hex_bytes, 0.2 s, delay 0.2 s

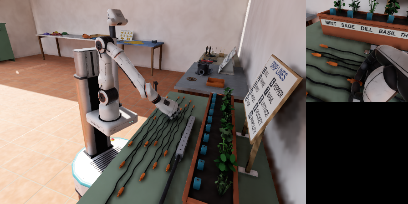R 151 615 1107, 18 86 48, 93 1 -37, 0, tips 25 51 154, 26 77 157, 9 62 98, -14 57 88, -30 57 79. Base. Camera 1420, 1 43 90, 100 -3 0

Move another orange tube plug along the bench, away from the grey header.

9347E9879800800800FFF7FE8187F77FE7EB7EE8018017E17FB8057E27FF8037F3800800800
